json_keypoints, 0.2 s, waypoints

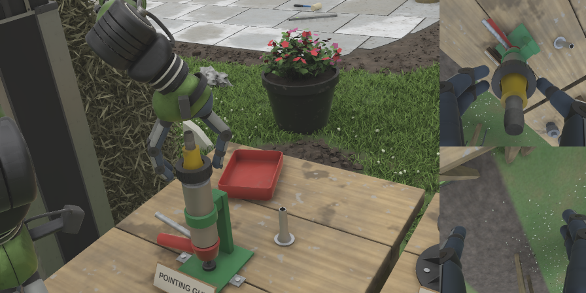R 611 -400 225, 8 -2 -100, 98 -20 8, 126, tips 0 -75 146, 12 74 147, -12 74 147. L 518 -55 226, -1 -1 -100, 64 76 -1, 63, tips 0 41 145, 12 -39 146, -12 -40 147. Camera 1039 -525 640, -61 63 -48, 75 65 -11
{"right": {"points": [601.4, -397.0, 344.5, 539.7, -385.2, 218.9, 682.3, -414.2, 231.0], "thumb": [0.0, -74.8, 145.6], "index": [11.5, 73.6, 146.7], "middle": [-11.5, 73.6, 146.7]}, "left": {"points": [518.4, -54.2, 346.1, 544.5, -23.2, 225.8, 490.8, -86.9, 226.5], "thumb": [0.0, 40.9, 145.0], "index": [11.5, -39.4, 146.3], "middle": [-11.5, -39.7, 146.7]}}

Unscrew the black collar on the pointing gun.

{"right": {"points": [601.6, -396.8, 344.6, 539.9, -385.1, 218.9, 682.6, -414.1, 231.1]}, "left": {"points": [517.7, -54.2, 346.4, 558.0, -43.7, 226.4, 477.0, -63.8, 226.4], "thumb": [0.0, 41.5, 145.1], "index": [11.5, -39.0, 146.3], "middle": [-11.5, -40.2, 146.7]}}
